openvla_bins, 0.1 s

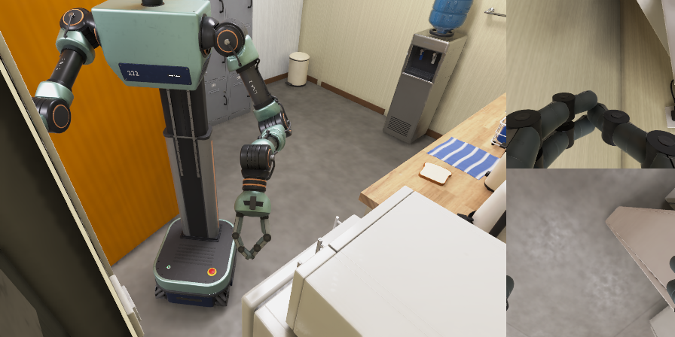R -611 135 722, -2 77 63, 99 8 -7, 126, tips 0 -75 146, 12 74 147, -12 74 147. L -9 203 755, -7 98 -18, 100 7 -1, 0, tips 0 6 144, 12 -3 146, -12 -3 146. Camera 1735, 2 -77 -63

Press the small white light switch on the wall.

128 128 128 128 128 128 255 128 128 128 128 128 128 128 128 128 116 128 114 127 134 134 1 128 128 128 128 128 128 128 128 128
